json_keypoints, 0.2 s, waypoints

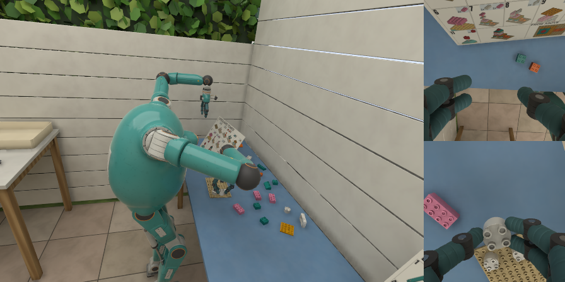R 326 -115 107, 0 1 -100, -91 42 0, 23, tips 0 -19 145, 12 20 146, -12 21 147. L 338 468 334, 0 0 -100, 0 -100 0, 50, tips 0 34 146, 12 -33 147, -12 -33 147. Base. Camera -16 -989 827, 25 87 -42, 97 -24 9
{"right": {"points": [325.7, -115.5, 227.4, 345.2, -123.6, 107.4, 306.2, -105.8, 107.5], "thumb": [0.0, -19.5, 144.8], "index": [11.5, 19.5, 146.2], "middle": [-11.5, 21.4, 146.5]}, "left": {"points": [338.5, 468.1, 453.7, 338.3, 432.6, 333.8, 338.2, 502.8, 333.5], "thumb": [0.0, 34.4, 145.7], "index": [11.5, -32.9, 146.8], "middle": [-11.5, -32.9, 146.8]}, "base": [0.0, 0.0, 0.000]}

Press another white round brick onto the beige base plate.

{"right": {"points": [325.6, -115.3, 227.2, 338.4, -120.3, 107.2, 312.7, -108.6, 107.3], "thumb": [0.0, -5.7, 139.8], "index": [11.5, 10.1, 143.0], "middle": [-11.5, 9.4, 143.2]}, "left": {"points": [338.5, 468.2, 453.6, 338.2, 432.4, 333.8, 338.2, 503.1, 333.5], "thumb": [0.0, 33.8, 146.1], "index": [11.5, -33.3, 146.9], "middle": [-11.5, -33.3, 146.9]}, "base": [2.5, -1.5, 0.027]}
